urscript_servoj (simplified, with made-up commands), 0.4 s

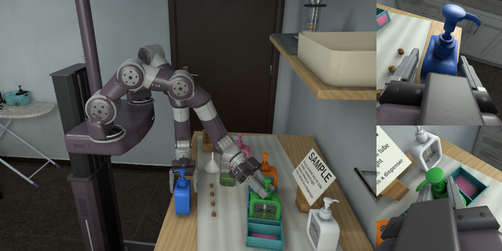R joints -10 46 47 62 62 -45 -26, 630 -235 145, 70 -52 -50, -59 -80 0, 31. L joints -34 42 73 62 -46 -68 1, 331 -178 89, 16 -92 -35, -99 -17 -1, 80. Torso joints 844. Base. Camera 518 -1069 742, -16 90 -40, 99 17 -3
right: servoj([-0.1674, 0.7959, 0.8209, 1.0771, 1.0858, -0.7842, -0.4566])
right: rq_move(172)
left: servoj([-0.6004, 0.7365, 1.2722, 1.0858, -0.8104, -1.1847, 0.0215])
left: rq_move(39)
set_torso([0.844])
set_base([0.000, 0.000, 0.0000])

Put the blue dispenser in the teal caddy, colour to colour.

right: servoj([-0.1673, 0.7992, 0.8185, 1.0758, 1.0893, -0.7820, -0.4602])
right: rq_move(198)
left: servoj([-0.6036, 0.7397, 1.2706, 1.0833, -0.8073, -1.1826, 0.0230])
left: rq_move(148)
